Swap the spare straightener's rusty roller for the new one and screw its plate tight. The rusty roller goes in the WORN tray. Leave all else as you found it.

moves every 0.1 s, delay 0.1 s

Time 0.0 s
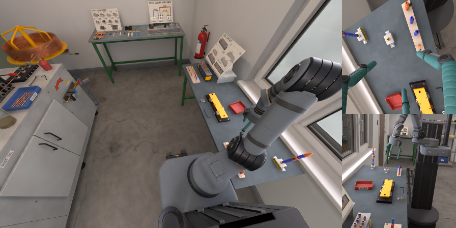C553 R627663341519598494417513446128e592544314 E490554

hold
B504500500
B513500500
B525500500
B538500499
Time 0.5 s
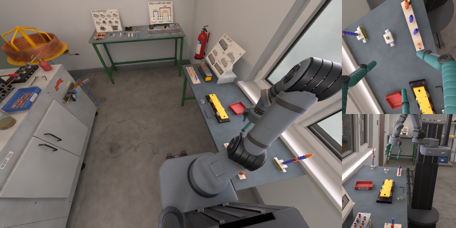C553 R627662341519598495417513446128e592544313 E490554

B549501499
B557501499
B561500499
B563501499
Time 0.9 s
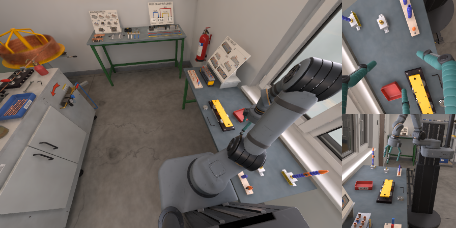C553 R627662341519598495417513446128e593544310 E490554

B564501499
B561500499
B555501499
B546501499
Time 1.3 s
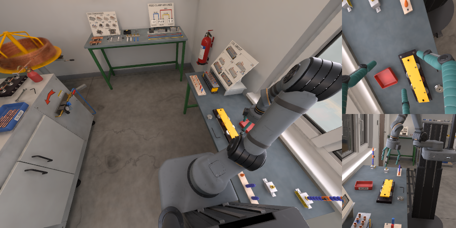C553 R627663341519598494417513446128e593544310 E490554

B536500500
B524501500
B512501500
hold
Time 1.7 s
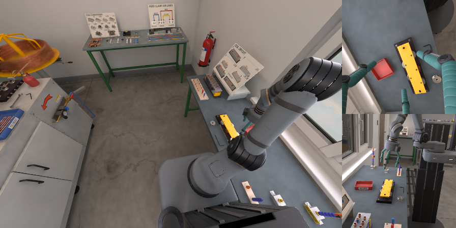C553 R627663340519598494417513446128e592544312 E490554

hold
hold
hold
hold
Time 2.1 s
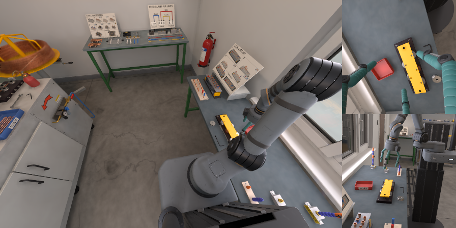C553 R627662341519598494417513446128e592544314 E490554

hold
hold
hold
hold
R500499500e498502497
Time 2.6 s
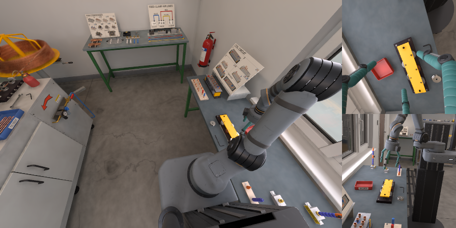C553 R627662341519598494417513446128e592544314 E490554

Re496505495
Re495507493
Re495508493
Re495509492
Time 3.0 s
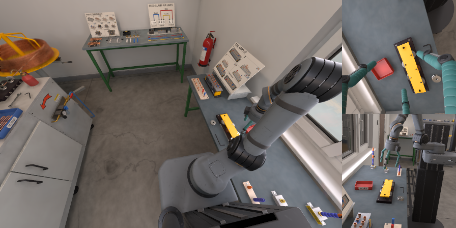C553 R627659341519598494417513446128e591543312 E490554

Re494511491
Re493513490
Re493515490
Re492516490
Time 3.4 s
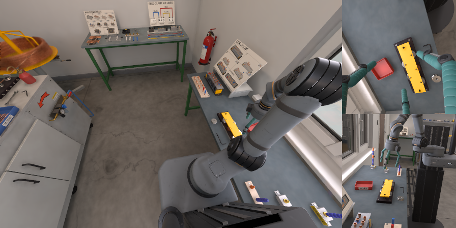C553 R627652341519598495417513446128e588540308 E490554

Re493517490
Re493518491
Re493518491
R500500500e494519492
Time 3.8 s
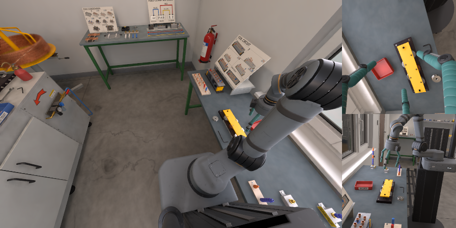C553 R627643341519598495417513446128e585539303 E490554

Re495519492
Re495519493
Re495519494
Re496519495
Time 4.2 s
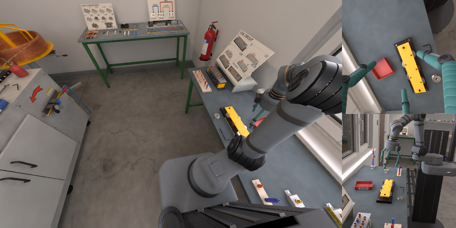C553 R627634341519598495417513446128e583538300 E490554

Re496519496
Re496519496
Re497517497
R500501499e498514498
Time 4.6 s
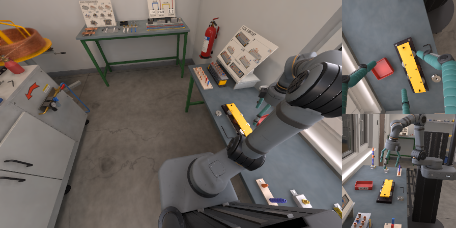C553 R627625341519598495417513446128e581537297 E490554

Re499511499
Re499509500
hold
Re500505500
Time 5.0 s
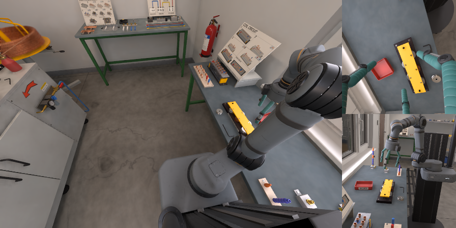C553 R627621341519598495417513446128e580538296 E490554

hold
hold
hold
hold
E494499
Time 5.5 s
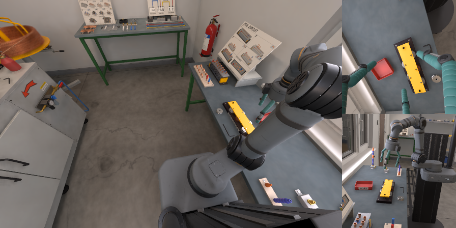C553 R627620341519598495417513446128e580538296 E490554

E472497
E440494
E405491
E380488
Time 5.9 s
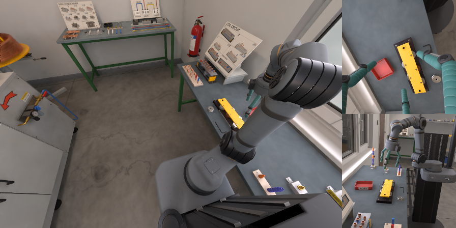C552 R610620357520598497425513435128e570538307 E482553

E370487
E375487
E397490
E431493
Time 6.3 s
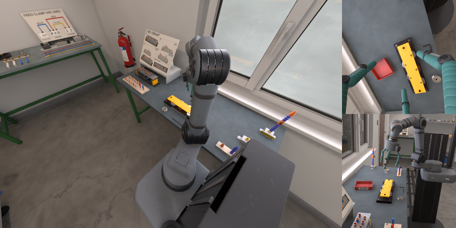C549 R532621393518598508469513406128e524539329 E451550

hold
hold
hold
hold
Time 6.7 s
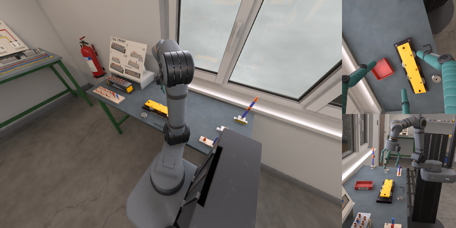C548 R503621395517598511486513402128e506540331 E441549

hold
hold
R501503499502517502460
R503506498505534505460
R503508497506542506460
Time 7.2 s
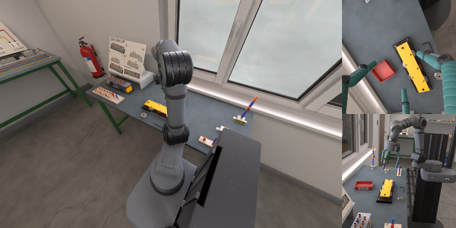C548 R503622395516598510470515406125e506540331 E441549

R503508495506545507460
R503507496505546507460
R503507496505546507460
R504508496505546506460
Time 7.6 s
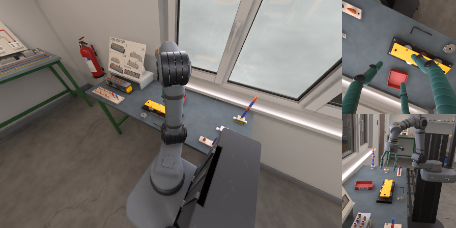C548 R505625393513599508416515447091e504540330 E441549

R504508496505546505460
R503508496504546505460
R503508496504546505460
R504507496503546505464
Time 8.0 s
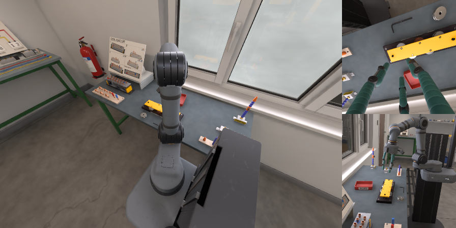C548 R506629392510599507401509514055e502539330 E441549

R504507496503546505500e499500502
R503508497503546505500
R504508496503547504500
R504507496502547504500
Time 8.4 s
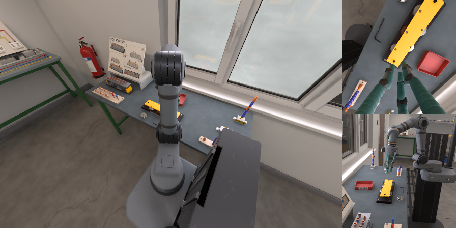C548 R508633390507600505433501575024e501540331 E441549

R503507496502547504500
R504508496502547504500
R504508496501546503500
R503507497501546503500
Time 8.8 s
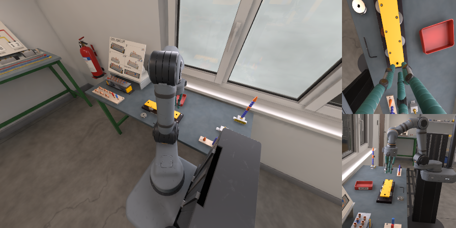C548 R509636388504600503498497600024e499540332 E441549

R503508497500547503500
R504508496500547503500
R504509496500545502500
R503515496500537501500
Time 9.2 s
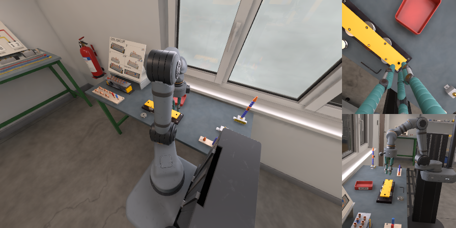C548 R511639387501600501563499578024e497540334 E441549

R502519497499528501500
R501514499499515501500
R500505500500505500500
hold
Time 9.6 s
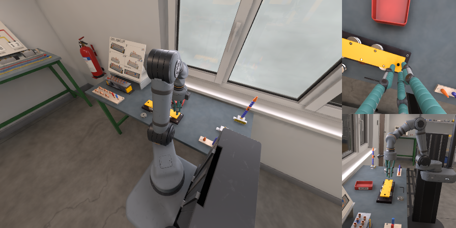C548 R511646386499600499586501552024e497541338 E441549

hold
R499510501
R498519502500500500494
R498518501
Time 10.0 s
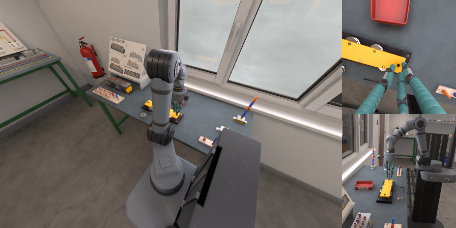C548 R511648386500600500586500552024e496541339 E441549

R499511500500500500476
R500504500
hold
hold
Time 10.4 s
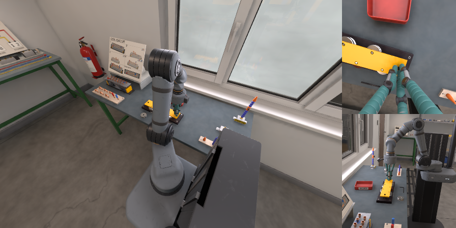C548 R511652386500600500586500551008e497542342 E441549

hold
hold
R500500500500496500500e504499499
R500501501500476500500
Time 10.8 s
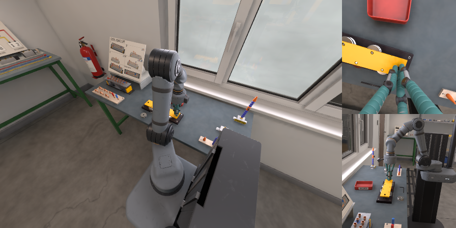C548 R511652386500600500585500552007e497542342 E441549

R500501501500455500500
R500500501500445500500
R500500501500444500500
R500500501500444500500
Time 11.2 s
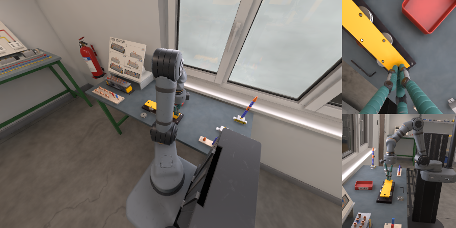C548 R511652386500600500536500593007e500542342 E441549

R500500501500443500500
R499500501500443499500
R499500501500443499500
R499500501500443500500e512500498
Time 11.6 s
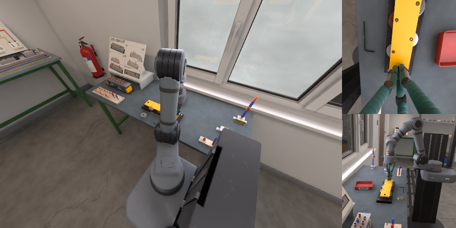C548 R511652386501600500454501589007e502541341 E441549

R499500501500444501500
R499500501500444500500
R499500501500444500500
R499500501500444500500
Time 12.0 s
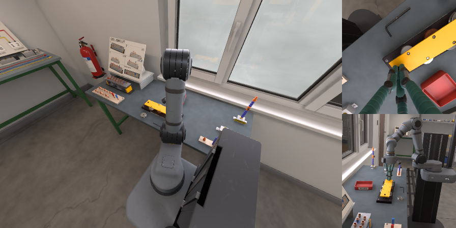C548 R511652386501600500403501525007e507541340 E441549

R499500501500444500500
R499500501500443500500
R499500501500443500500
R499500501500444499500
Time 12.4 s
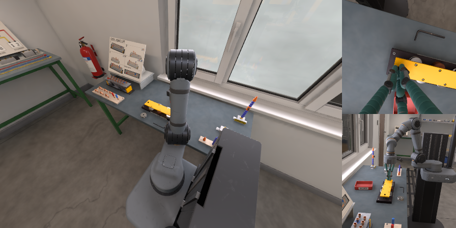C548 R511652386500600500417500444007e510541340 E441549

R499500501500444499500
R499500501500443499500
R499500501500443500500
R499500501500444500500
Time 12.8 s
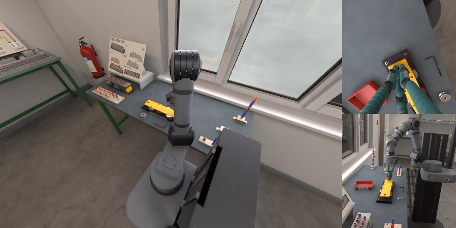C548 R511652386500600500487500401007e513542340 E441549

R499500501500444500500
R498500501500443499500
R498500501500447499500
R498500501500467500500
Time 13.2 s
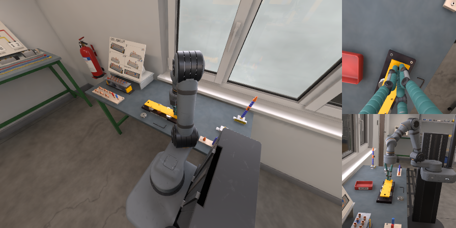C548 R511652386501600500565499424007e516542340 E441549

hold
hold
hold
R498500501501500501511
hold
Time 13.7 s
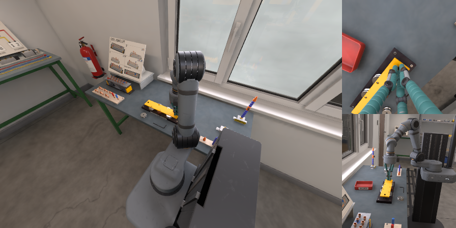C548 R511652386501600499579499438007e516542340 E441549

hold
R500501500
hold
hold
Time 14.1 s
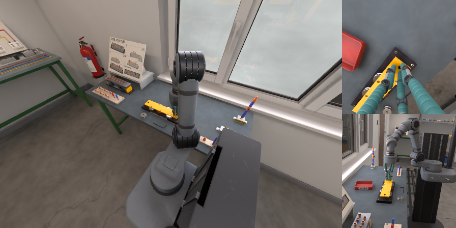C548 R511652386500600500579500439018e517542339 E441549

R501501500500514500500
R501501500500537500500
R501501500499553500500
R500501499499558501500
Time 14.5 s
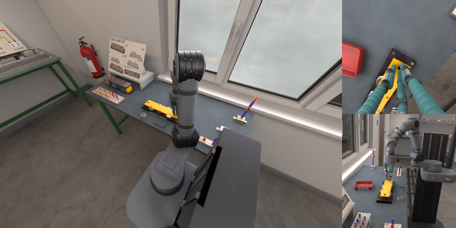C548 R511652386500600501561500421018e516542339 E441549

R500500500500558501500
R501500500500558500500e497499500
R500500500500559500500
R500500500500559500500
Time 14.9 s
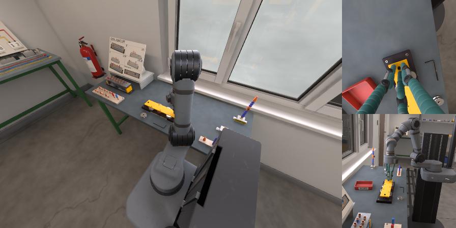C548 R511652386500600500479500402018e514542340 E441549

R500500500500558501500
R500500500500558501500
R501500500500558500500
R500500500500558500500
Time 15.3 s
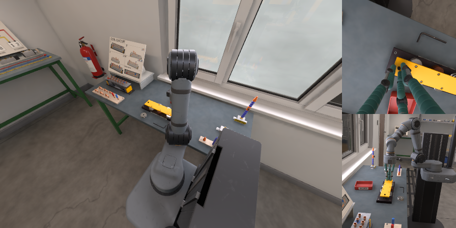C548 R511652386500600500412500453018e511541340 E441549

R500500500500558500500
R500500500500559500500
R500500500500558500500
R500500500500558500500
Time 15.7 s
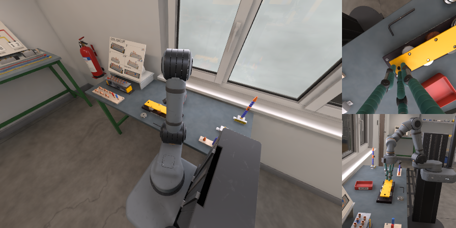C548 R511652386500600500407500538018e507541341 E441549

R500500500500558500500
R500500500500558500500
R500500500501558500500e494500500
R500500500501558500500
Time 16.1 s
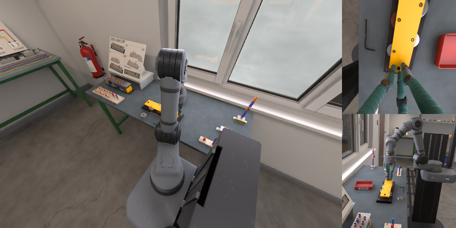C548 R511652386500600500469500595018e503542341 E441549

R501500500500558500500
R500500500500558500500
R500500500500558500500
R500500499500558500500
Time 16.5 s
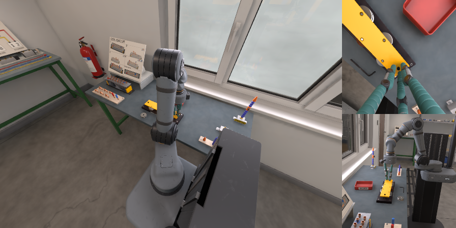C548 R511652386500600500553500585018e500542341 E441549

R500500500500545500482
R500500500500522500500
R500500500500506500500
hold
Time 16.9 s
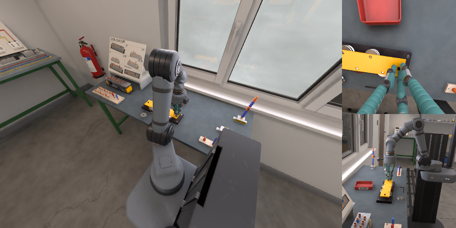C548 R511652386500600500593500537013e497542342 E441549

hold
hold
hold
hold
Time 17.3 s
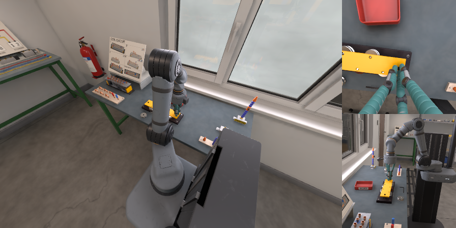C548 R511652386500600500593500537008e497542342 E441549

R501499500500487499500
R501499500500464499500
R501499500500447499500
R501499500500442500500e511499498
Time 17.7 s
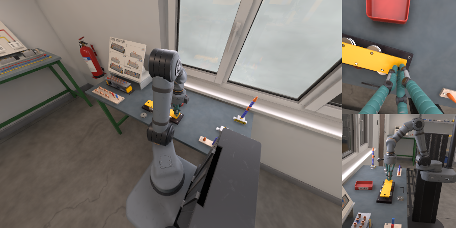C548 R511652386500600500581500558008e498542342 E441549

R501499500500441499500
R501499501500441499500
R501499501500441500500
R501499501500441500500
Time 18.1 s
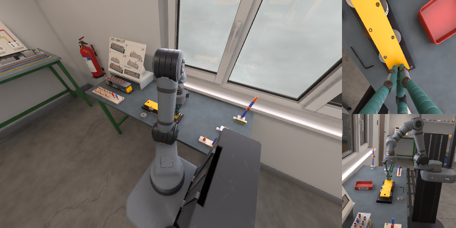C548 R511652386500600500508500600008e501541341 E441549

R501499501500441500500
R500500501500442499500
R500500501500442499500
R500500501500441499500
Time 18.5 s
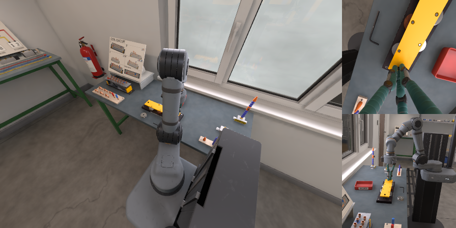C548 R511652386500600500429500571008e505541341 E441549

R500499501500441500500e513500498
R500499501500441500500
R500499501500441500500
R500499501500441500500
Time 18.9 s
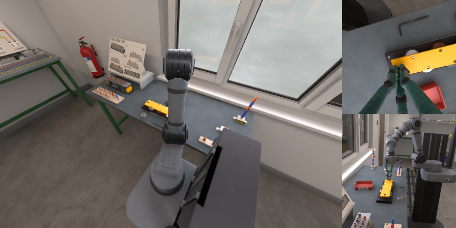C548 R511652386500600500400500491008e509541340 E441549

R500499501500442499500
R500499501500442499500
R500499501500442499500
R500499501500441500500
